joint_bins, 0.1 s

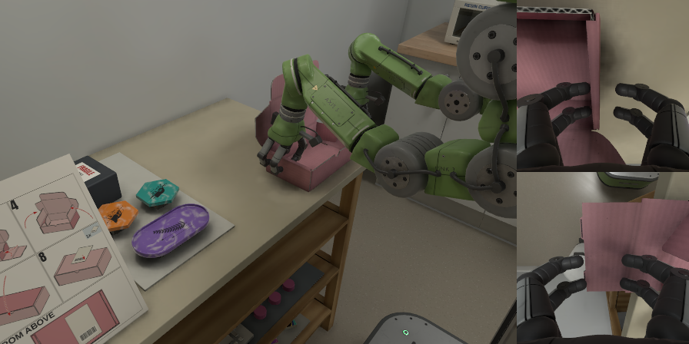R joints 7 -7 60 52 54 -133 -50, 516 -229 7, -1 9 -100, -7 99 9, 47, tips 18 -31 131, 18 31 130, -18 31 131, -18 -31 131. L joints -12 -19 73 55 40 -124 -35, 516 115 45, 17 1 -99, -1 100 1, 30, tips 18 23 130, 18 -24 131, -18 -23 131, -18 23 130. Torso joints 691. Base. Camera -2 785 603, 54 -62 -57, -75 -67 1

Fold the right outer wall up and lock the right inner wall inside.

128 128 128 128 128 128 128 95 128 128 128 128 128 128 128 128 128 128 128 128 121 131 140 114 132 105 145 61 128 128 128 128 128 128 128 128 128 128 128 128 128 128 128 128
